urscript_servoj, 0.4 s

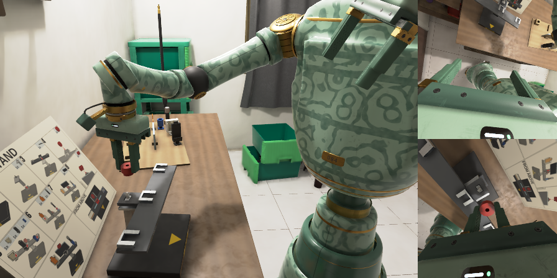R joints 66 27 -43 69 104 -137 -133, 581 -265 984, 0 -1 -100, 51 -86 0, 30. L joints 107 42 -63 131 -108 106 29, 337 85 1230, 21 -38 -90, -55 -81 21, 110. Torso joints 366. Base. Camera 801 314 1302, -57 -72 -39, -78 62 0
servoj([1.1600, 0.4625, -0.7529, 1.1989, 1.8135, -2.3926, -2.3279]) # right
rq_move(185) # right
servoj([1.8731, 0.7354, -1.1008, 2.2880, -1.8766, 1.8529, 0.5038]) # left
rq_move(0) # left
set_torso([0.366])
set_base([0.000, 0.000, 0.0000])

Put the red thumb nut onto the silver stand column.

servoj([1.1798, 0.3378, -0.7562, 1.0273, 1.6506, -2.2863, -2.4922]) # right
rq_move(255) # right
servoj([1.8714, 0.7376, -1.0992, 2.2883, -1.8749, 1.8516, 0.5025]) # left
